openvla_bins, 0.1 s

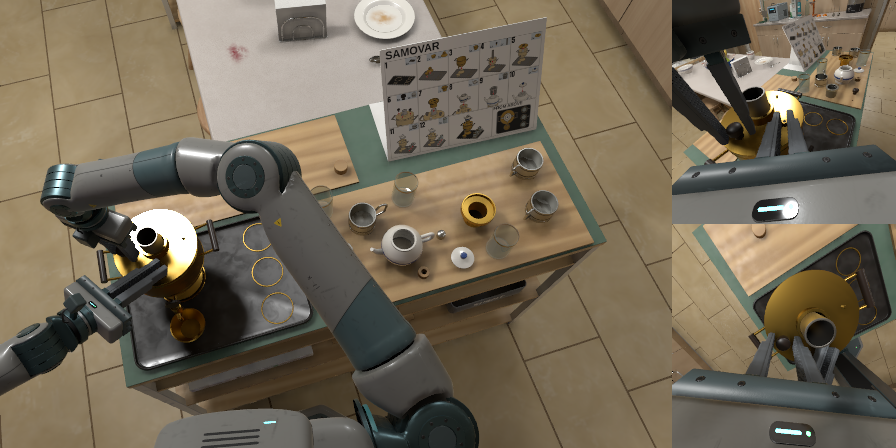R -432 54 1143, 0 42 91, 93 33 -16, 34. L -360 91 1131, 56 -47 68, 79 56 -26, 11. Base. Camera 1294, 0 -41 -91

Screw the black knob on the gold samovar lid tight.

128 128 128 128 111 92 69 128 128 128 128 128 128 0 128 128 128
